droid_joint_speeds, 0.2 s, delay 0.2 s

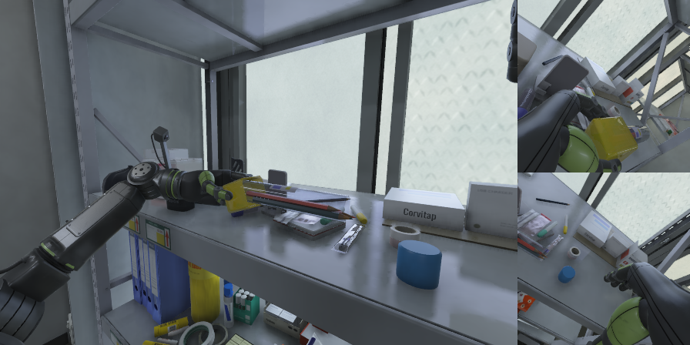R joints 165 -1 -92 42 -61 115 -131, 296 11 1551, 0 0 -100, 100 0 0, 96, tips 15 -12 123, 21 106 124, 4 106 125, -13 107 122, -28 104 102. L joints 107 84 -72 86 157 -69 37, 401 337 1405, -17 -98 -11, -99 17 0, 50, tips 13 -12 124, 24 -77 126, 6 -76 125, -10 -43 56, -22 -42 51. Torso joints 466. Camera 94 61 1495, 78 61 -14, 62 -79 0

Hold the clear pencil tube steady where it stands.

[0.00, 0.00, 0.00, 0.00, 0.00, 0.00, 0.00, 0.00, 0.000, 0.000, 0.000, 0.000, 0.000, 0.000, 0.000, 0.000, 0.000, 0.000, 0.000, 0.000, 0.000, 0.000, 0.000, -0.09, 0.06, -0.03, 0.07, 0.02, 0.03, -0.12, 0.64, 0.000, 0.000, 0.000, 0.000, 0.000, 0.000, 0.000, 0.000, 0.000, 0.000, 0.000, 0.000, 0.000, 0.000, 0.000, 0.000]
